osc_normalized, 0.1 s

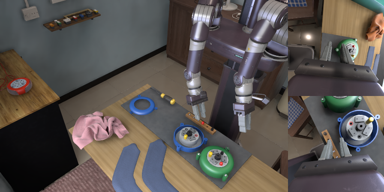R 358 54 99, 14 50 -85, 96 -29 -1, 26. L 329 267 168, 26 45 -85, 96 -6 26, 29. Base. Camera 1125 474 976, -50 -55 -67, -74 67 0

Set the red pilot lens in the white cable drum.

[-0.058, -0.013, -0.033, 0.032, -0.019, 0.016, 0.45, 0.000, 0.000, 0.000, 0.000, 0.000, 0.000, 0.37, 0.000, 0.000, 0.000]
